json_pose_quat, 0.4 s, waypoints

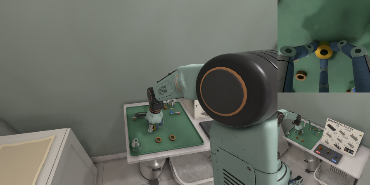R 433 55 26, 0 0 -100, 84 -55 0, 28, tips 0 -21 146, 19 11 145, -19 12 146. Base. Camera 60 196 604, 77 -12 -63, -16 -99 0
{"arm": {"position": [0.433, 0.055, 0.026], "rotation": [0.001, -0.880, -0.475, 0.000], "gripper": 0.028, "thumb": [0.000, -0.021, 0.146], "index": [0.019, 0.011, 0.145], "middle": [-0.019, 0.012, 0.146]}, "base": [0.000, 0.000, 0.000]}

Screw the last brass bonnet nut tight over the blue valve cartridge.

{"arm": {"position": [0.409, 0.053, 0.084], "rotation": [0.001, -0.845, -0.534, -0.001], "gripper": 0.013, "thumb": [0.000, 0.000, 0.135], "index": [-0.007, -0.004, 0.129], "middle": [0.007, -0.004, 0.129]}}
